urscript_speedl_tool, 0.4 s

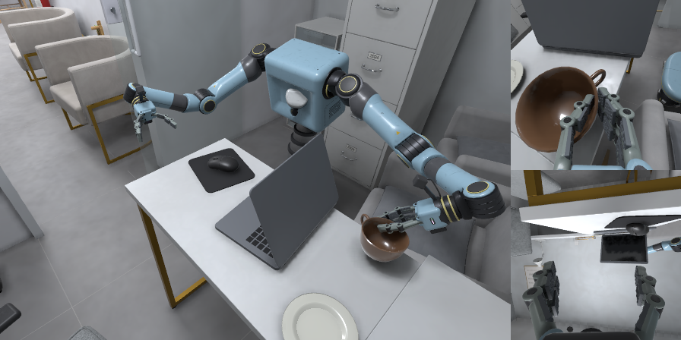R -330 580 921, 56 25 -79, 82 -1 57, 104. L 341 620 536, -76 62 19, 39 20 90, 5. Camera 1484, 1 63 78, 100 -1 0

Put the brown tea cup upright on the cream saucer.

speedl(in_tool([0.000, 0.000, 0.000, 0.00, 0.00, 0.00]), a=5) # right
rq_move(0) # right
speedl(in_tool([0.007, -0.003, -0.006, 0.01, 0.00, 0.01]), a=5) # left
rq_move(255) # left
